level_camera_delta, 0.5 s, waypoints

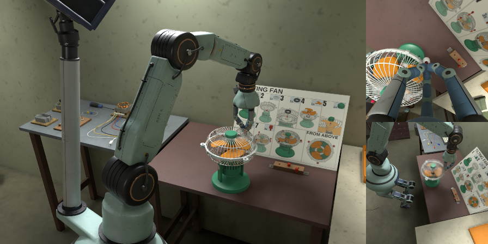R 207 602 1134, 0 100 0, 97 0 -23, 0, tips 0 -6 147, 5 4 148, -7 4 147. Base. Camera 797, -2 45 89, 100 5 0

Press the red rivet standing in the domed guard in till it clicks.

R498501503500500500500t500508496i491494495m508495495 B500500500
